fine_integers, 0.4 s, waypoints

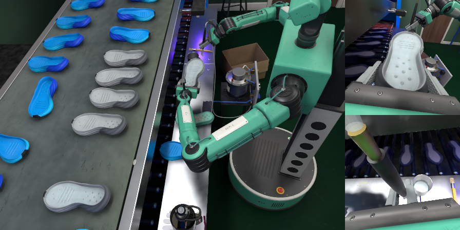R 602 -284 902, 73 30 -61, 39 -92 2, 15. L 559 39 893, 19 -94 -28, -98 -18 -7, 96. Base. Camera 151 981 1920, 32 -53 -78, -92 -38 -11
60207,-28420,90220,-26288,-5443,-12996,1488,55896,3883,89329,15432,-13633,12315,9648,0,0,0

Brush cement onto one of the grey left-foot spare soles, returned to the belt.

60197,-28421,90205,-26315,-5451,-12985,29,53150,10555,99452,13812,-13719,12863,8663,-1,0,2
